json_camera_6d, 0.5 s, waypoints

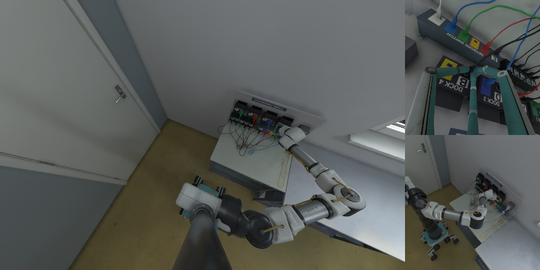R 598 -51 1089, 14 -18 97, -94 -34 8, 3, tips 0 -15 195, 4 4 200, -2 4 199. Base. Camera 1943, -1 -42 -91
{"arm": {"position": [0.598, -0.051, 1.089], "rotation": [-0.316, 0.925, 0.213, -0.938, -0.338, 0.077], "gripper": 0.003, "thumb": [0.000, -0.015, 0.195], "index": [0.004, 0.004, 0.200], "middle": [-0.002, 0.004, 0.199]}, "base": [0.000, 0.000, 0.000]}

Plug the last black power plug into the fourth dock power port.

{"arm": {"position": [0.602, -0.060, 1.091], "rotation": [-0.313, 0.925, 0.216, -0.939, -0.335, 0.076], "gripper": 0.084, "thumb": [0.000, 0.025, 0.176], "index": [-0.052, -0.031, 0.153], "middle": [0.052, -0.030, 0.153]}, "base": [0.000, 0.000, 0.000]}
